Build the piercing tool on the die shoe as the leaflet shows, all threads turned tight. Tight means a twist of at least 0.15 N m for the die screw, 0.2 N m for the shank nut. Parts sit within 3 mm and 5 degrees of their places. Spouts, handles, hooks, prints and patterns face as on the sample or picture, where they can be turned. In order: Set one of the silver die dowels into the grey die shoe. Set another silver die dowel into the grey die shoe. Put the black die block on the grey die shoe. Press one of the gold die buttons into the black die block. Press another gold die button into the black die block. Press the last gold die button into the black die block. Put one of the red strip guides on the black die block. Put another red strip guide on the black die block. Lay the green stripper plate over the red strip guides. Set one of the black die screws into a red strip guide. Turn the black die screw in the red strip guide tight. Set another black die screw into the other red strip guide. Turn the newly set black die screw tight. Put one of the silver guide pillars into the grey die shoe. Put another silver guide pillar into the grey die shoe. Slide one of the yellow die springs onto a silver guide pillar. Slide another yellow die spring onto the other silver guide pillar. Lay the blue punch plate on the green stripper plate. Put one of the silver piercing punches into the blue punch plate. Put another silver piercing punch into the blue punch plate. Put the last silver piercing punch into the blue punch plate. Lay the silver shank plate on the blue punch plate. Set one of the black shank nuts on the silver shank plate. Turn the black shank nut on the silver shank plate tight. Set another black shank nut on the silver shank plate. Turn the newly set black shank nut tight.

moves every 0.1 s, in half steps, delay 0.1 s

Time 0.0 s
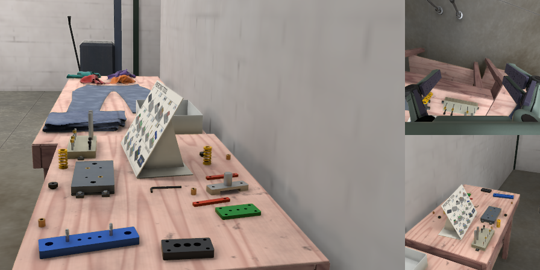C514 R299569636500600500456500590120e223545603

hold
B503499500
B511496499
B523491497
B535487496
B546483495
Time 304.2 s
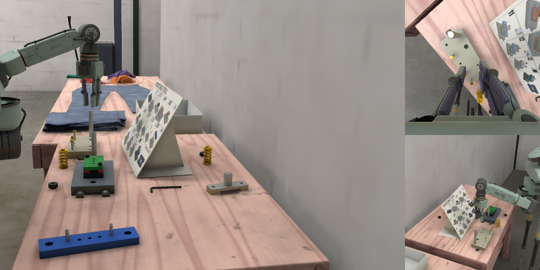C514 R398576662500600499594499465028e327550618

R480504584
R484504567503498500500
R491514543503498500500
R496522527
R499522512
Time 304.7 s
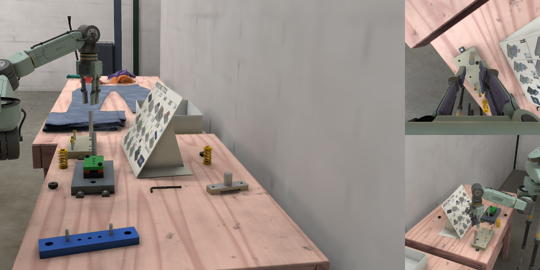C514 R393578681500600499595499468028e335551621

R499516504
R500510500
hold
R500502500
R500502500
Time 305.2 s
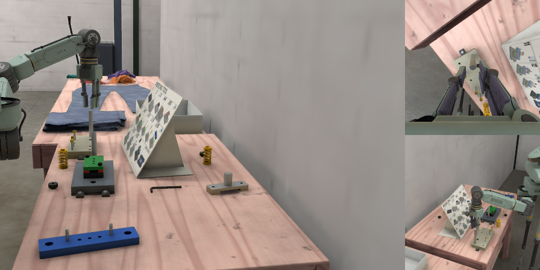C514 R393582682500600500595500468028e334553622

hold
hold
hold
R500508500
R501518498
R500532500e488510499
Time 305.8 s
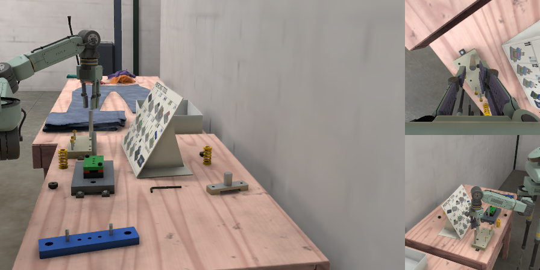C514 R393583682500600500595500468028e334554622

R500542500e486514500
R500540500
R502528501
R500512500
hold
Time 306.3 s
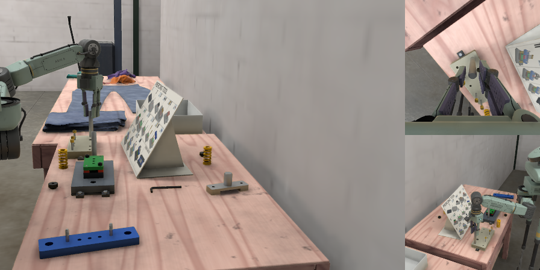C514 R393592682500600500595500468028e331558622

hold
R500500500500500500483
hold
hold
hold
hold
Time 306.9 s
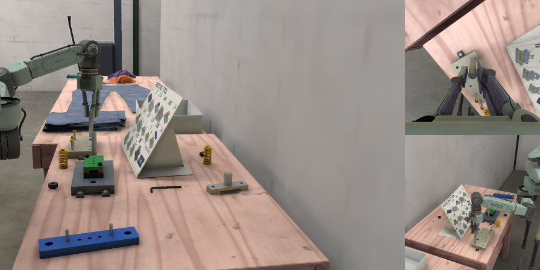C514 R393592682500600500595500468017e331558622

R500500500500500500495
hold
R500500500500500500495
R500498500
R500490500
R500476500
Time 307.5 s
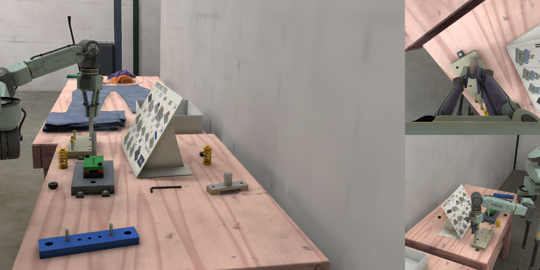C514 R393592682500600500595500468014e331558622

R500458497
R500446493
R501450478e498472489
R499462457e483478486
R497474432e462484478
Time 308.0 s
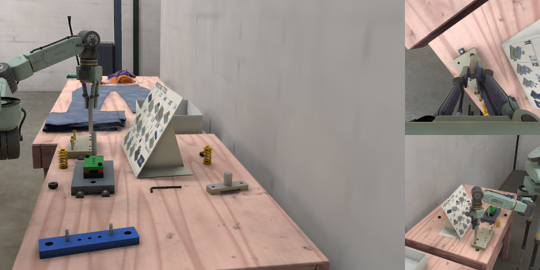C514 R393582680500600500595500468014e332553621

R497478412e453488474
R499476394e450488470
R501474388e456484469
R507474387e464484472
R508472385e470482474
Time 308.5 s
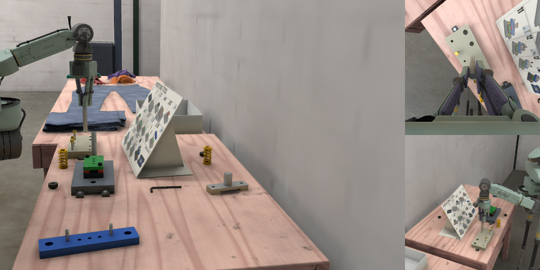C514 R392576658500600501595500468014e321550614

R512472386e479478475
R516474388e485476477
R519478391e495486489
R520480389e502492497
R524482390e513500509
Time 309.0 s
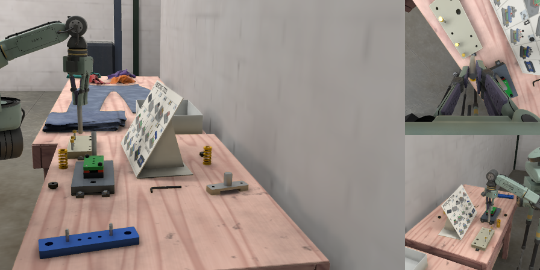C514 R396569629500600501595500468014e316544608

R526486391e524502517
R529492393e533502523
R534498394e544496524
R538498392e555492527
R540498396e563486525
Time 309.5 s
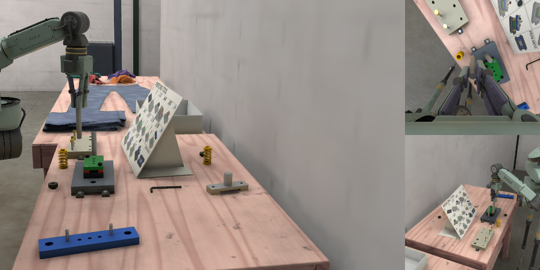C514 R403567601500600501595500468014e322544612

R544498394e576480525
R547500396e590480525
R550506396e591470513
R550514398e596470507
R544532414e593488510
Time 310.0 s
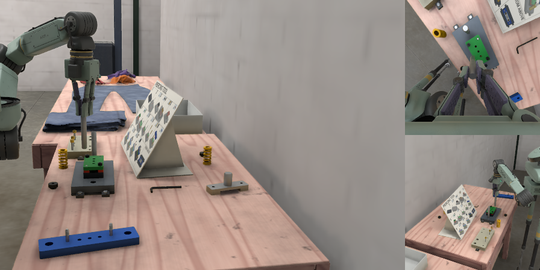C514 R412567576500600500595500468014e342538617

R541548426e600514522
R529558452e572522519
R519560470e553530518
R509544487e534534517
R503526495e526532516
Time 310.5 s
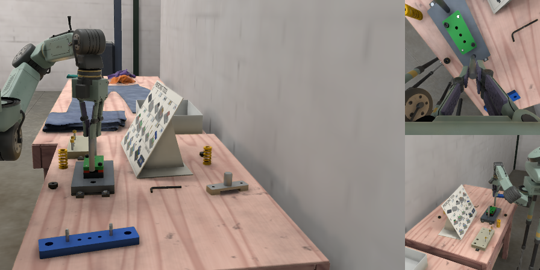C514 R422579558500600500595500468014e362539621

R501510498e513518509
R500504500
R500502500
hold
hold
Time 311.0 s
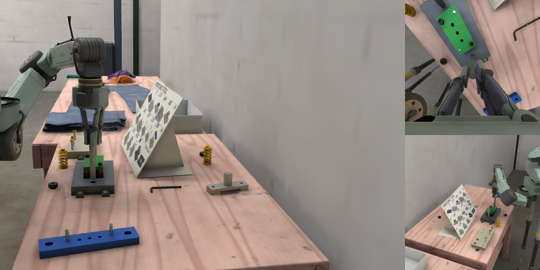C514 R423583557500600500595500468014e365544623

hold
R500502500
R500506500
R498508499
R498510499
R500510500
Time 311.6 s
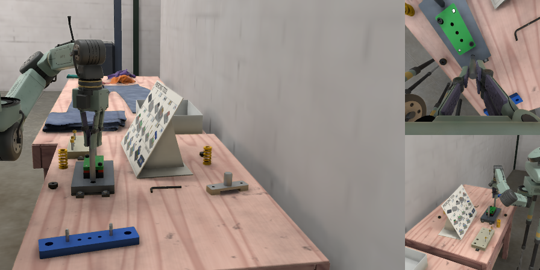C514 R423585557500600500595500468014e366544624

R500510500
R500510500
R500510500
R500514500
R500500500
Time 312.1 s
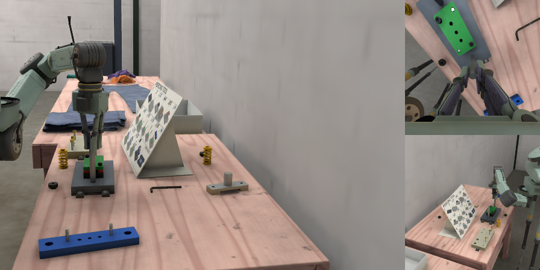C514 R423587557500600500595500468014e366546624

hold
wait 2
R500496500
hold
R500498500500500500510
R500498500500500500509
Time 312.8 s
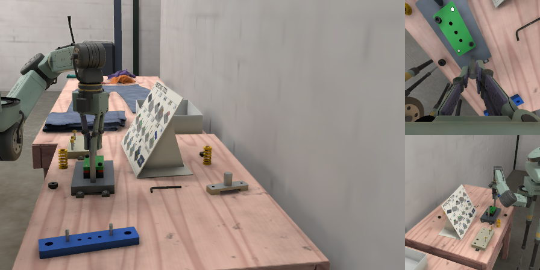C514 R423587557500600500595500468014e366546624

hold
hold
hold
R500494500
R500488500
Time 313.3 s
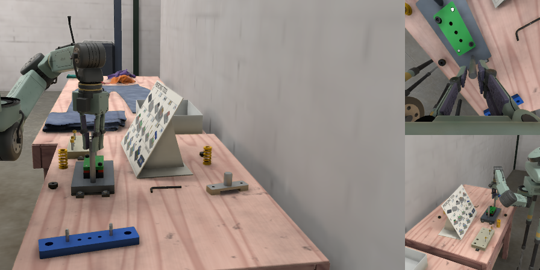C514 R423587557500600500595500468023e366546624

R500476500
R500466500
R500466500
R502476501e497484493
R500488503e495488494
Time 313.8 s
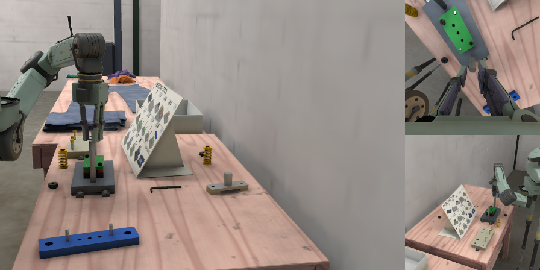C514 R423580557500600499595500468023e367544623

Re500496497
R500500500
R500500500500500500477
R500500500
hold
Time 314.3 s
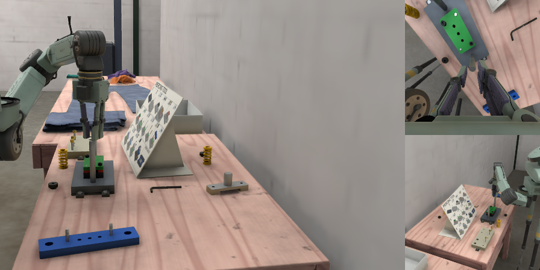C514 R423579557500600500595500468020e366542623

hold
hold
hold
hold
R500504500
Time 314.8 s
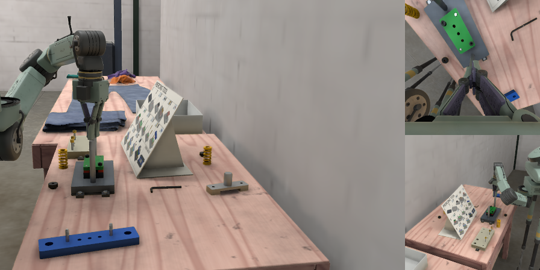C514 R423579557500600500595500468000e366542623

R500510500
R500516500
R500516500
R500516500
R499522502
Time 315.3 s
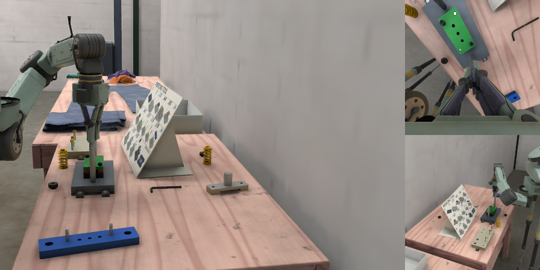C514 R423581557500600500595499468000e366543623

R499528502
R499532502
R499536502
R500540503
R500544503
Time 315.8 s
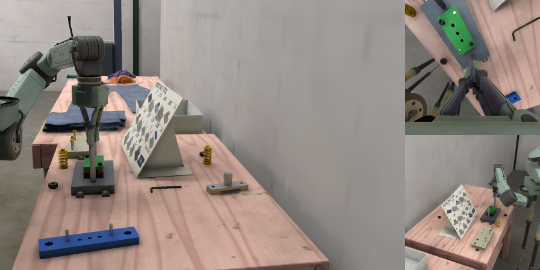C514 R423582557501600499595499468000e366545624

R500544500
R500538500e498508503
Re497502500
hold
hold
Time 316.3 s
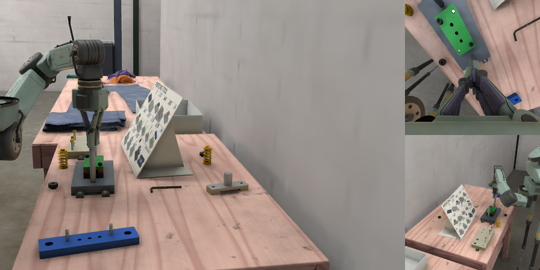C514 R423585557501600499595499468000e365546624

R499522502
R499510502500500503538
R498482503
R496454509
R489432522e481482492
R478426538
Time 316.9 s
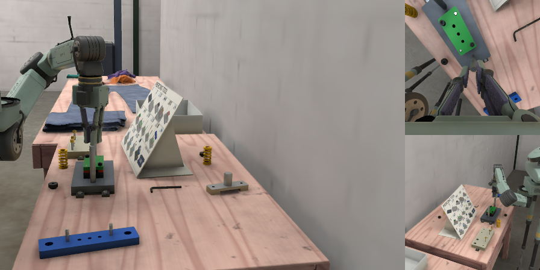C514 R423581558500600499595500468020e366545624

R467444560
R458464576e428522505
R458488576e404508493
R460502570502500501500e400500482
R472514549e430506487
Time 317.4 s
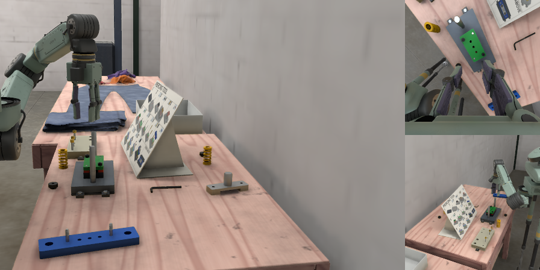C514 R414568573500600499595499468044e350546624

R482518532e452504488
R494512515e474498491
hold
hold
hold
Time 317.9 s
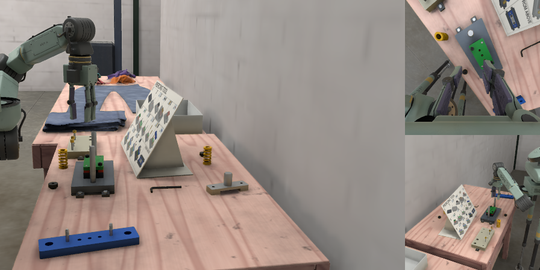C514 R410571581500600500595500468044e338547621

B499498500
B496491500
B492482499
B489473499
B486467499
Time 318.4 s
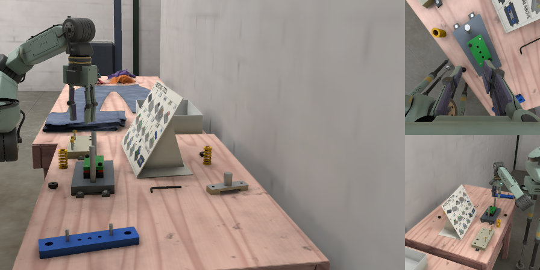C514 R411571575500600500595500468044e339547617

B485464499
B484463499
B486466499
B488471500
B492480500
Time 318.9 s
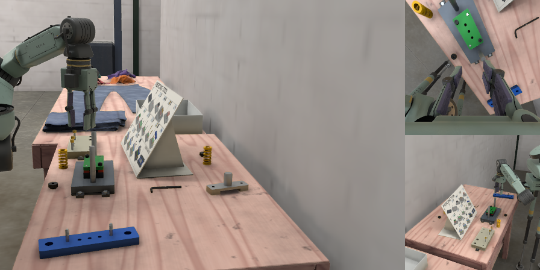C514 R416571556500600500595500468044e344547598

B495490500
hold
hold
hold
hold
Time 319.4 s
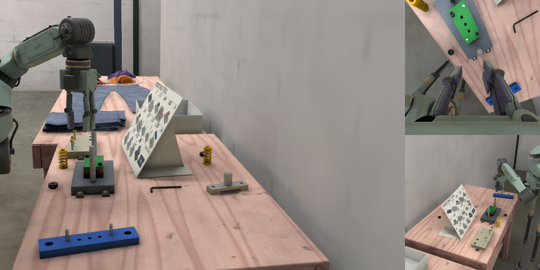C514 R416571552500600500595500468044e345547592

hold
R494492508500494500500
R490484520500488500500
R479488539500478500500e456498483
R469502557500470500500e426492467
R458518576500464500500e407504461
